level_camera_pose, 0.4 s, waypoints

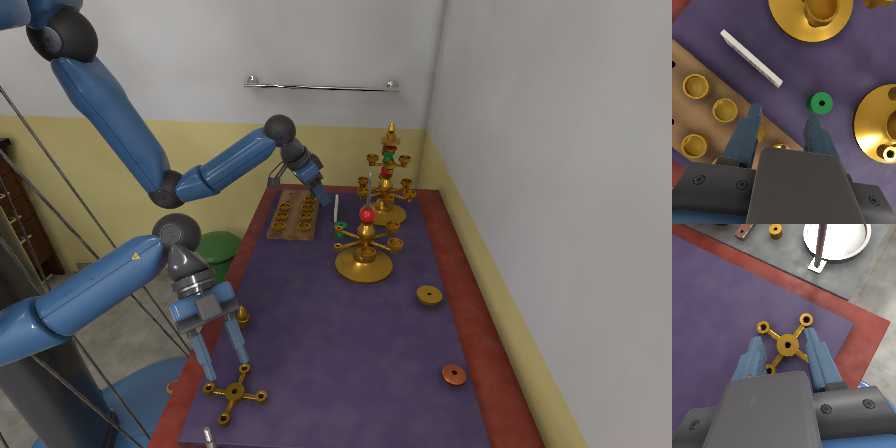R -167 512 380, 40 74 -54, -81 0 -59, 44. L -34 478 898, 42 88 22, 47 0 -88, 49. Base. Camera 596, 1 54 84, 100 -2 0
R458628345540574446419500441044 L492620475542588522547500412049 B500500500

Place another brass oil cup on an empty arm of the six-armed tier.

L481628505536588530564500423049
